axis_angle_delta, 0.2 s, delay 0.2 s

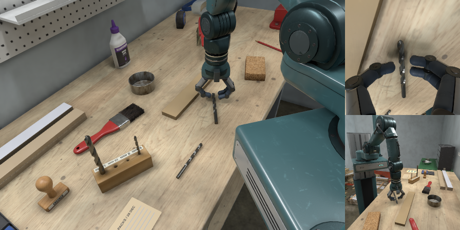R 457 107 14, -1 0 -100, -26 -97 0, 19, tips 0 -17 108, 10 16 109, -10 16 109. Camera -100 314 494, 73 -10 -68, -20 -98 -8

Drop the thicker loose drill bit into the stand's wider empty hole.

position: 0.0 0.1 -1.1; gripper: 1.9; thumb: 0.0 0.0 0.0; index: 0.0 0.0 0.0; middle: 0.0 0.0 0.0
